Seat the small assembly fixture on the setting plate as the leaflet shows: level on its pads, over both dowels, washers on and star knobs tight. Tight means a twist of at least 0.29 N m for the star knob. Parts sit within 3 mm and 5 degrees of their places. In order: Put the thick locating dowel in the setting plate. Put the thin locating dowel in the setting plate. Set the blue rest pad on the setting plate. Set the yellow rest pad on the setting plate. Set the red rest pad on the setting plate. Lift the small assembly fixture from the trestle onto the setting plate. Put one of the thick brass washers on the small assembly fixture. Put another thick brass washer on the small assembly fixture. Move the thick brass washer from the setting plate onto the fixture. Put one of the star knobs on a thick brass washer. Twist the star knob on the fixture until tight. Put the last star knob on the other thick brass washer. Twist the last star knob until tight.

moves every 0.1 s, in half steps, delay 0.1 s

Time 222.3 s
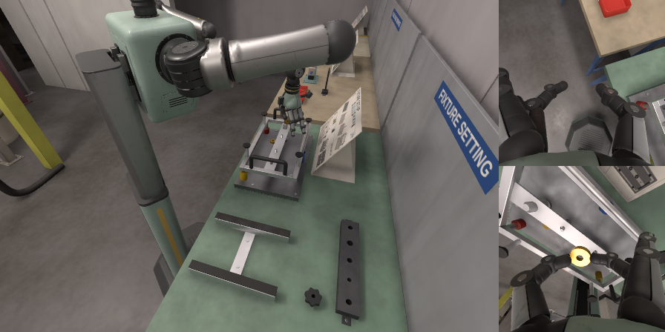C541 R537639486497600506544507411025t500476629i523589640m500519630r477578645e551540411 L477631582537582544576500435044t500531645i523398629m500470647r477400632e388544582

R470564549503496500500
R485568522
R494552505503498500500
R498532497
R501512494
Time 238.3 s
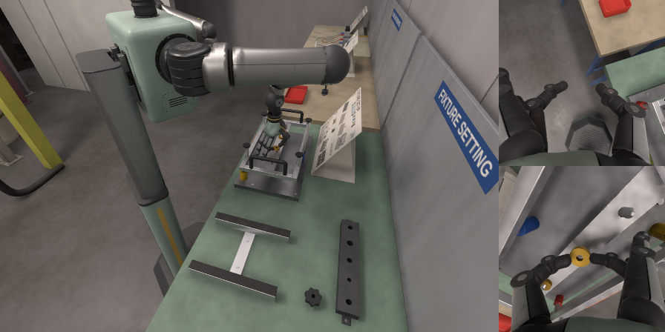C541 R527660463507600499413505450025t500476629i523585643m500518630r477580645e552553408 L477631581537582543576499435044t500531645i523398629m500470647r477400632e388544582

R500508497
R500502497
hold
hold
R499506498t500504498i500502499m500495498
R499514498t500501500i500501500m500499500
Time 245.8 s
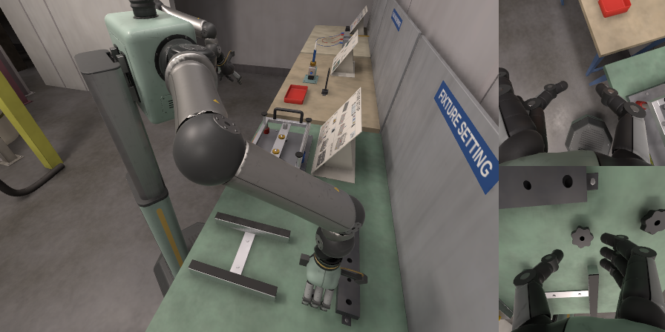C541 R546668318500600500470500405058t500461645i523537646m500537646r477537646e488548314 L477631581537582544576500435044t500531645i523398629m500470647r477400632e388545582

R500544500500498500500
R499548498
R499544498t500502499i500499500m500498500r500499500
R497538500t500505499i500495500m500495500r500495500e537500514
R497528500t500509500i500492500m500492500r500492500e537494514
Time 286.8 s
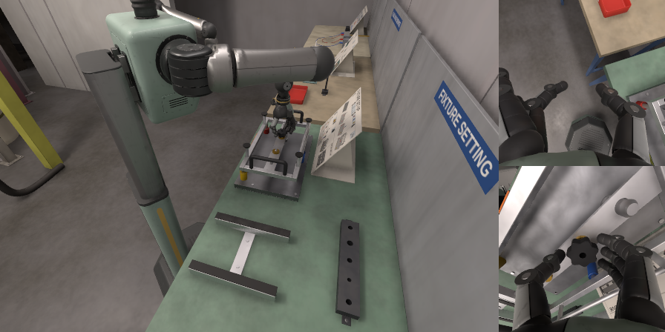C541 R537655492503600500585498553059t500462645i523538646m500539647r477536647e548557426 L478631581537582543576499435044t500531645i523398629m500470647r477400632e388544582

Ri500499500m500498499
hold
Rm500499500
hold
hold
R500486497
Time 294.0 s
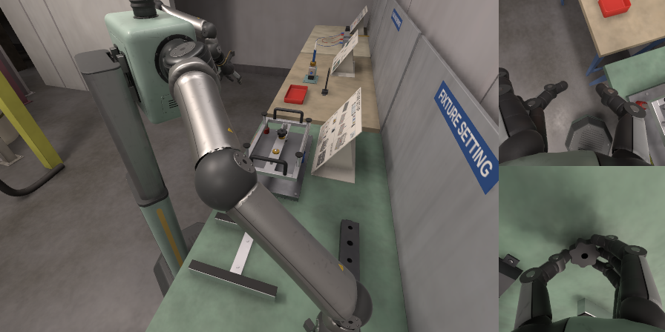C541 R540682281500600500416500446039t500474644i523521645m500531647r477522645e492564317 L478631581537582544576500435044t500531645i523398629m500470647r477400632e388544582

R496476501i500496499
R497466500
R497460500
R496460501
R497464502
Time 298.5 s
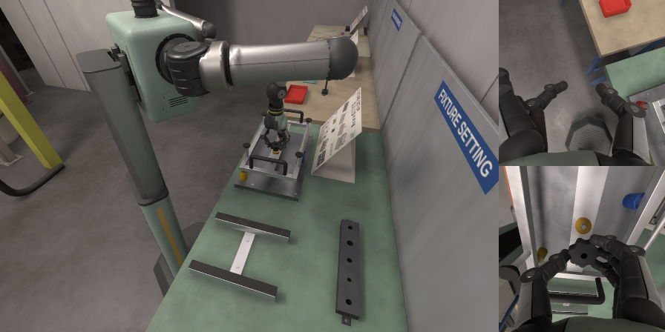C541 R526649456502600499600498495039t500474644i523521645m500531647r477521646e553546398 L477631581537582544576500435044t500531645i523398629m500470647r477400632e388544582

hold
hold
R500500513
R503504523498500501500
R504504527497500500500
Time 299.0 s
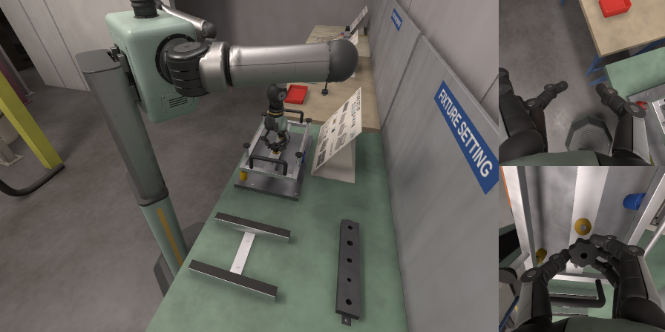C541 R526650458502600499600498495039t500474645i523520645m500531647r477521646e553547401 L477631581537582544576500435044t500531645i523398629m500470647r477400632e388544582

R504504527
R501502520
R499502508500500500500
R500502503
R499506498
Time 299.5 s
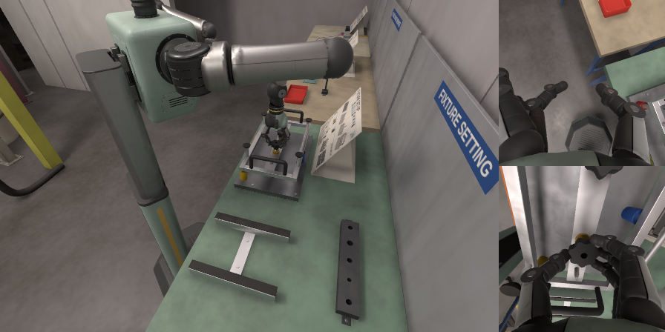C541 R527651464502600497600498495039t500474645i523520645m500531647r477521646e552547406 L477631582537582543576499435044t500531645i523398629m500470647r477400632e388544582

R499508496
R500510497
R499510498
R498510497500508500500
R499508498500546500500
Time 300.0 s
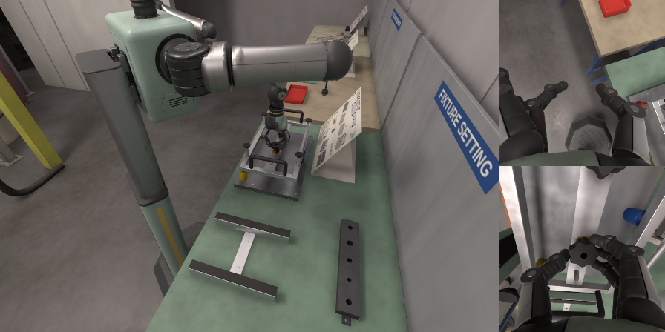C541 R527653464502600498600497493039t500474645i523520645m500531647r477521646e552549407 L477631581537582543576499435044t500531645i523398629m500470647r477400632e388544582

R499508498500586500500
R500508500500606500500e500518503
R500508500500608500500e500512500
R501508502502612499500e500498503 Le503500500
R500508503502612499500
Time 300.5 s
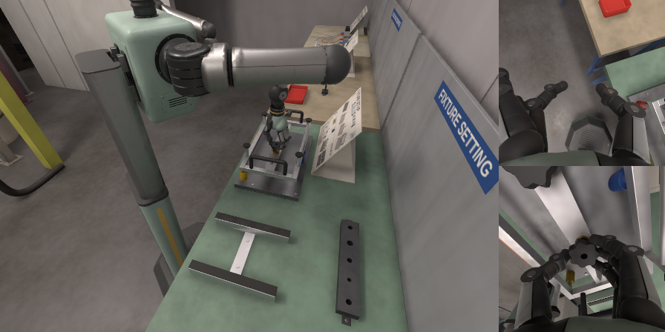C541 R527654465500600496562497422039t500474644i523520645m500531647r477521646e552551406 L477631581537582544576499435044t500531645i523398629m500470647r477400632e388544582

R500506503503610500500
R500506503503612500500e500522490
R498508501500612500500
R497508500502610499500
R497506500503610500500t500516495i500495499m500477494r500493498e501498492
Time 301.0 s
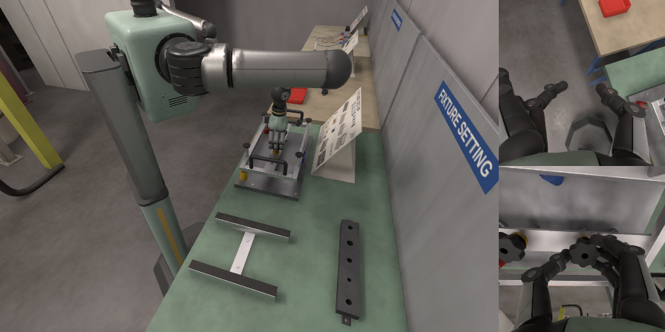C541 R528654465498600499453498412039t500475644i523521645m500532646r477521646e553555403 L477631581537582544576500435044t500531645i523398629m500470647r477400632e388544582

R499508498503608500500
R499506498502610499500e500510490
R498506501502610499500
R498508501503610500500
R498508501503610500500e498520491
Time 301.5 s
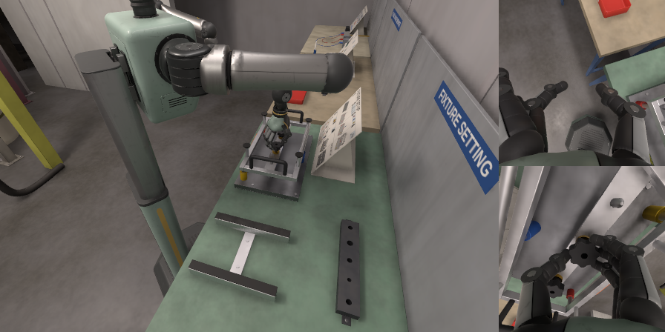C541 R529654464498600501401498485039t500474645i523520645m500531646r477520645e553556399 L477631581537582544576500435044t500531645i523398629m500470647r477400632e388544582

R498506501502610499500e500498503
R498506501502612499500e499496506
R498508501502608499500
R500506500502612499500e499498511
R500506500502610499500e500490516
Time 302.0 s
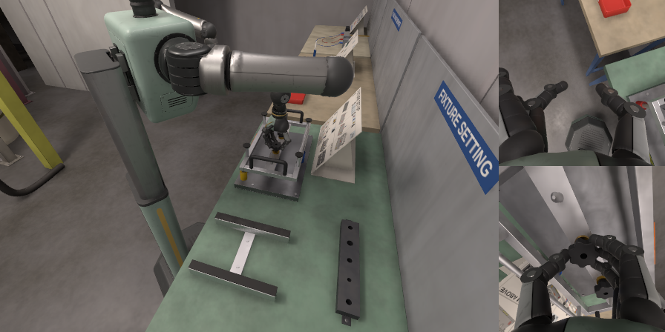C541 R528654463500600503436498577039t500473645i523519645m500530646r477520645e553555399 L477631581537582544576500435044t500531645i523398629m500470647r477400632e388544582

R500506500502612499500t500518494i500498499m500480495r500496499e500494513
R500506500502610499500e500492516
R499506498500610497500
R499506498500612497500e500508513
R499506498502604499500
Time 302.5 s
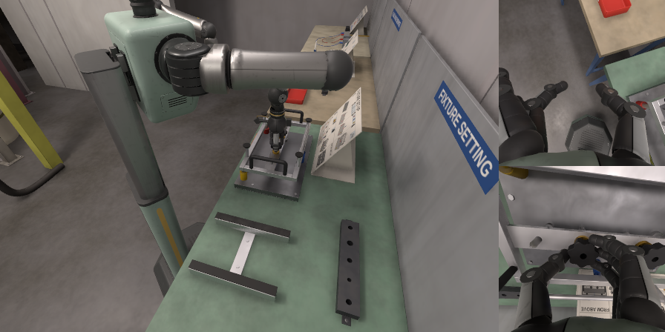C541 R527654463503600501543498590039t500473645i523519644m500530646r477520645e553554402 L477631581537582544576499435044t500531645i523398629m500470647r477400632e388544582

R499502498500566500500e499504511
R500500497500524500500
R500496497e499486508
R500494497e501476507
hold
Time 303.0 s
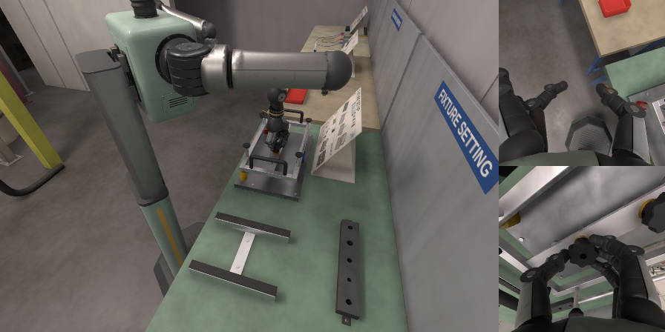C541 R527654463503600500567498574039t500473645i523520645m500530646r477520646e553551404 L477631582537582544576499435044t500531645i523398629m500470647r477400632e388544582

hold
hold
R502490499
R502488499
hold
hold
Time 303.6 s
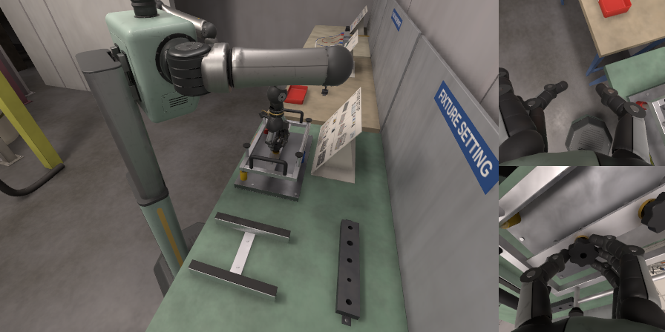C541 R527653464503600500567498574039t500473645i523520645m500530646r477520646e553551404 L477631582537582543576499435044t500531645i523398629m500470647r477400632e388544582

R501494502t500510498i500499500m500490498r500498499
R501498504t500501500i500501500m500500501r500501500
R499498506t500499500m500501500
Rm500501500
Rt500500499i500502500m500501499r500502500
R500498503500492500500t500500499i500502500m500502500r500502500
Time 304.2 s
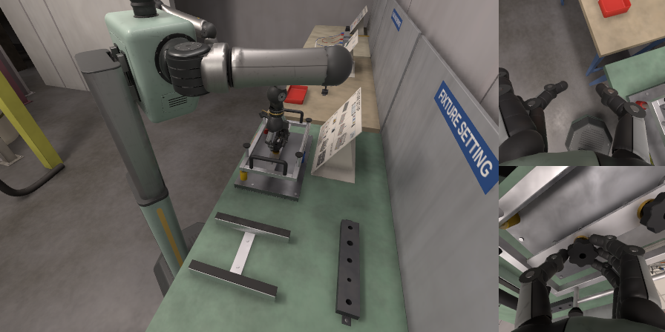C541 R528653464503600500567498574044t500470645i523521645m500531647r477521646e553551404 L477631581537582544576500435044t500531645i523398629m500470647r477400632e388544582

R498498501500452500500t500497499i500506500m500505500r500506500
R499498498500410500500t500494499i500511501m500507500r500512500
R502500496500390500500t500494500i500511501m500505500r500511501e501484494
R502500496500388503500t500495500i500508501m500502500
R500498497500388503500t500499500i500504501m500499500
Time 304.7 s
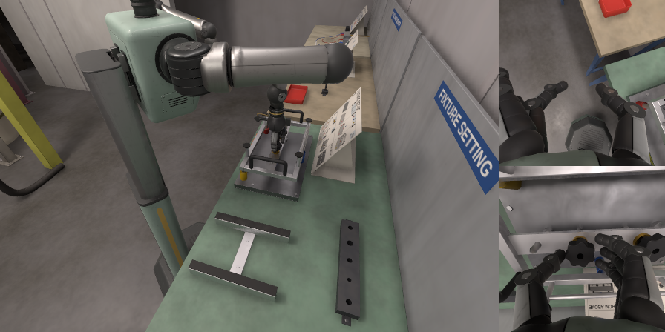C541 R528654465503600502506498600056t500464645i523531646m500537646r477532646e553548403 L477631581537582543576499435044t500531645i523398629m500470647r477400632e388544582

R500498497500386500500m500498500e500484497
R499498498500386500500r500501500
R499500498498386501500t500501500m500498500e499480508
R499500498498386501500
R502498499500386500500
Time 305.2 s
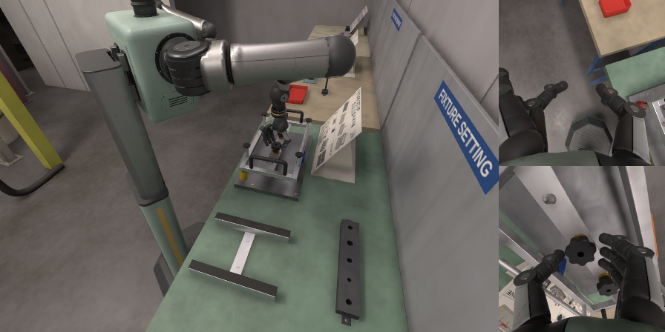C541 R528653465499600503410498543054t500463645i523534647m500535647r477534647e552544404 L477631581537582544576500435044t500531645i523398629m500470647r477400632e388544582

R500498497500386500500e497482512
R500498500500386500500
R499498498498388501500
R499500498498388501500e501500507
R499500498498386501500
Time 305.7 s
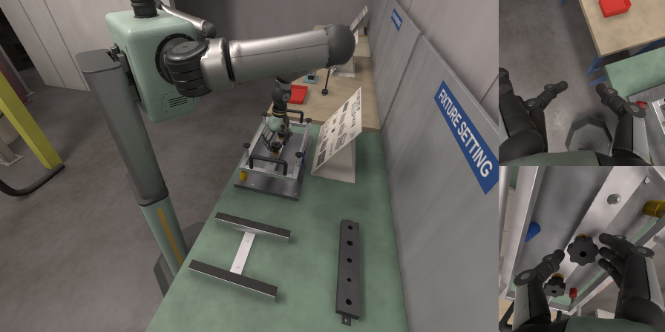C541 R528653465497600501414498449054t500463645i523534647m500535647r477534647e552540407 L477631581537582544576499435044t500531645i523398629m500470647r477400632e388544582

R499500498498386501500
R499498498501386502500e499500508
R497498500501386502500
R498498497500388500500e499500511
R498498497500386500500e499506508
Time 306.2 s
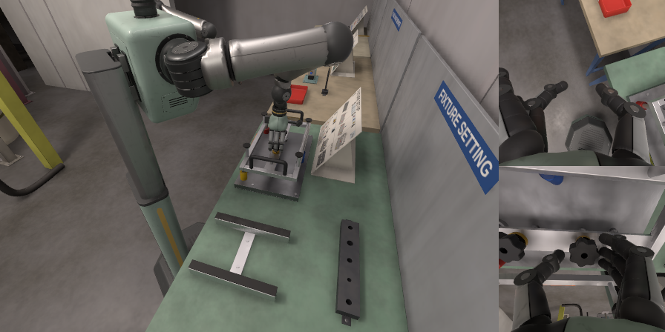C541 R528653465498600497517498401054t500463645i523534647m500535647r477534647e551539410 L477631581537582543576499435044t500531645i523398629m500470647r477400632e388544582

R498500497498388501500
R498498497498388501500e499502508
R499498498500386500500
R498500497500386500500t500501500i500498500m500498500r500498500
R498498497500386500500t500505500i500495500m500495500r500495500
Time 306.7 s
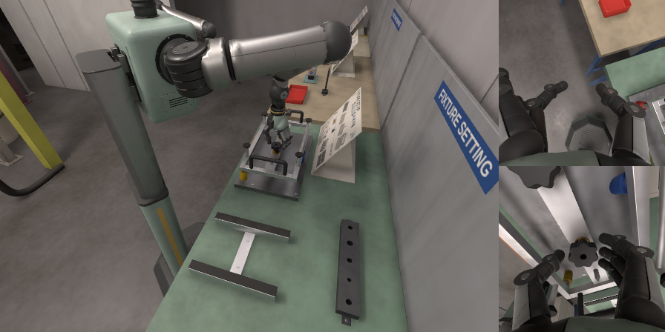C541 R528654465501600497591498458054t500463645i523534647m500535647r477534647e551538412 L477631581537582543576499435044t500531645i523398629m500470647r477400632e388544582

R499498496498394501500t500508500i500492500m500492500r500491500
R500498497498436501500t500511500i500489500m500489500r500489500
R500498497500476500500t500510500i500495500m500495500r500495500
R500498497t500499500i500495500m500501500r500495500
Rt500505498i500498499m500496498r500498499
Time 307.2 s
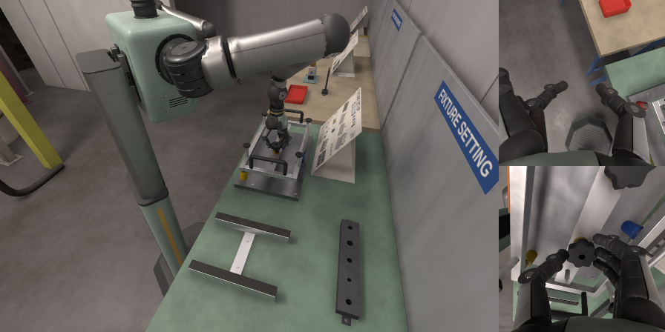C541 R527653465503600498598498519042t500469645i523524647m500529647r477524647e550536413 L477631582537582543576499435044t500531645i523398629m500470647r477400632e388544582

R500500497500510500500t500516495i500493498m500490497r500493498
R500500497500550500500t500526491i500489496m500485496r500489496
R500498500502592499500t500527490m500484496r500489496
R502498499502612499500i500492498m500482496r500488497
R502498499502614499500i500495499m500480495r500488496
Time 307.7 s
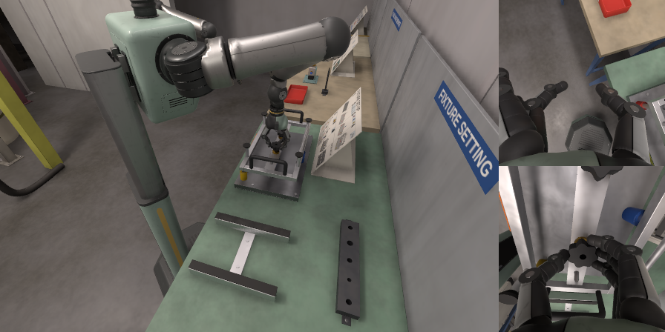C541 R527654465501600497592498462039t500472644i523516644m500529647r477521646e551540412 L477631582537582543576499435044t500531645i523398629m500470647r477400632e388544582

R502498499502616499500t500525491
R499498498502616499500i500496499e505518483
R499498498502614499500
R497498500502616499500
R497498500503616500500e502522480
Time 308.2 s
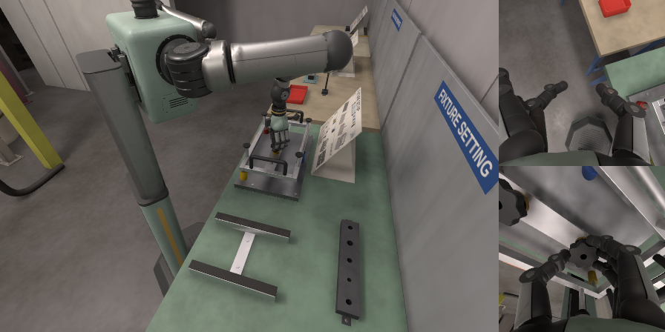C541 R528654465498600497507497400039t500473644i523516644m500530647r477522646e552546407 L478631581537582543576500435044t500531645i523398629m500470647r477400632e388544582

R496500498503614500500
R494500499502616499500
R496498501502616499500e502516486
R494498502502616499500
R494500502503616498500
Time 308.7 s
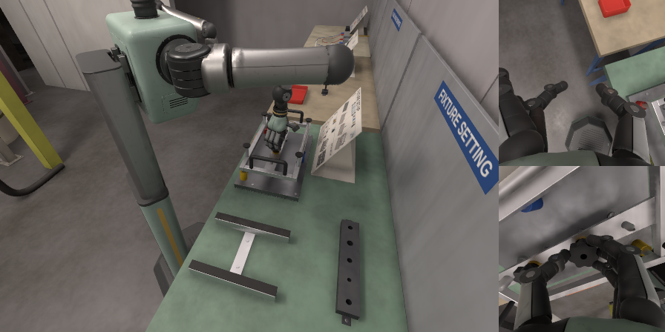C541 R529654464497600500420497439039t500473644i523516645m500530647r477521646e553551402 L478630581537582544576500435044t500531645i523398629m500470647r477400632e388544582

R493498503503616498500e500520487
R494500505502614499500e501512492
R495500507502616499500e501512494
R495498507503616498500e499516498
R495498507502614496500e501498507
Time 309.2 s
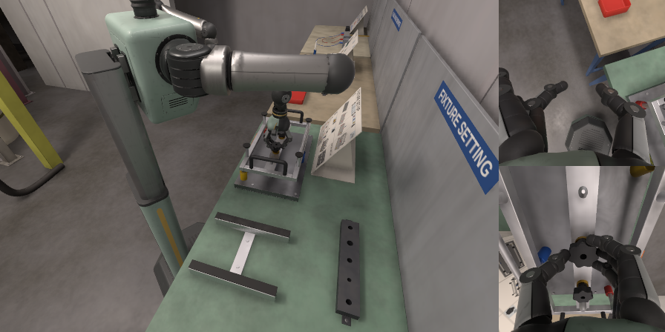C541 R528654463498600502410497544039t500473644i523516644m500530647r477521645e553555398 L477630581537582544576500435044t500531645i523398629m500470647r477400632e388544582

R498498507500616497500e502492512
R498500507502614499500e498500517
R498498507502618496500e501488520
R501498507500616497500
R502498506502614499500t500519494i500497499m500485497r500492498e499488521
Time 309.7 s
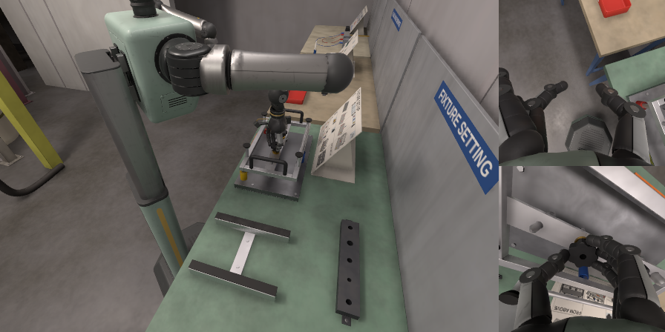C541 R527654464502600502509498600039t500472645i523515644m500529647r477520645e553554401 L477631581537582544576500435044t500531645i523398629m500470647r477400632e388544582

R501498504500618497500t500507498i500499499m500495499r500497499e500484523
R501498504500610497500t500500499i500501500m500501500r500501500
R501498502502568499500t500500499
Rt500501500i500502501m500501500r500501500
R500500500500502500500t500501500i500503501m500502500r500502500
